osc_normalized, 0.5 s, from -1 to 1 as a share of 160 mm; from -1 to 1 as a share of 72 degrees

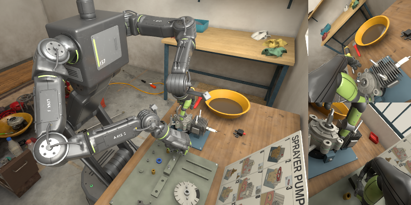R 490 -110 847, 5 4 -100, 86 51 7, 0, tips 17 35 106, 19 56 107, 6 44 67, -10 40 59, -21 40 54. L 454 36 933, -4 0 -100, -1 -100 0, 77, tips 15 -1 124, 24 -92 125, 6 -93 125, -10 -41 66, -21 -39 60. Base. Camera 662 -599 1476, -40 69 -60, 87 49 -2

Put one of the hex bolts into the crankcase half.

[0.000, -0.002, 0.182, -0.002, 0.002, 0.000, 1.00, 0.000, 0.000, 0.000, 0.000, 0.000, 0.000, 0.001, 0.004, -0.025, -0.002, 0.008, -0.015, -0.003, 0.008, -0.014, 0.000, 0.000, 0.000, 0.000, 0.000, 0.000, -0.59, 0.000, 0.000, 0.000, 0.000, 0.000, 0.000, 0.000, 0.000, 0.000, 0.000, 0.000, 0.000, 0.000, 0.000, 0.000, 0.000, 0.000, 0.000]
